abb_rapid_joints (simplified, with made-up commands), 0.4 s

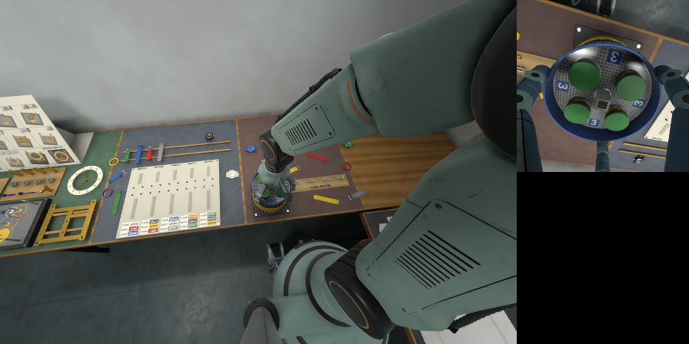R joints -25 5 139 -7 28 -44, 268 132 948, 2 1 -100, 25 97 1, 134, tips 0 -76 148, 64 37 148, -65 37 148. Torso joints 280. Base. Head -6 63. Camera 36 204 1510, 45 -5 -89, -11 -99 0
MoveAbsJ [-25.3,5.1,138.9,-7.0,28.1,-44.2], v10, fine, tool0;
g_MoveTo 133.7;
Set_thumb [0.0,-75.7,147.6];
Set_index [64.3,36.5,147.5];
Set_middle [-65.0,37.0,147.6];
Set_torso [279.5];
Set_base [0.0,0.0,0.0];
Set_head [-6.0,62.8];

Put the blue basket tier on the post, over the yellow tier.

MoveAbsJ [-25.1,5.9,138.8,-6.7,27.8,-44.7], v10, fine, tool0;
g_MoveTo 118.8;
Set_thumb [0.0,-62.6,150.3];
Set_index [47.0,25.9,150.6];
Set_middle [-46.2,27.1,151.1];
Set_base [0.2,0.0,0.0];
